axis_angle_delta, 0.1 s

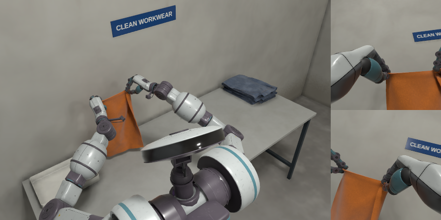R 883 -248 1311, 65 39 -65, 71 1 71, 2, tips 18 44 153, 31 62 155, 6 72 156. L 883 -53 1312, 86 -37 -36, -47 -25 -85, 0, tips 20 -48 153, 31 -62 155, 7 -60 154. Base. Camera -426 368 2176, 68 -45 -58, -58 -81 -4

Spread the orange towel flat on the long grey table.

right position: 0.2 0.0 0.0; rotation: -0.72 -0.11 0.69 1.2; gripper: 0.0; thumb: 0.7 3.1 -1.2; index: -0.3 -2.0 -1.0; middle: 0.0 -1.2 -0.6
left position: 0.5 -0.1 0.0; rotation: 0.42 -0.62 -0.66 0.1; thumb: 0.5 -3.0 -1.2; index: -0.3 2.1 -0.9; middle: 0.0 0.7 -0.4
base: 0.0 0.0 0.0
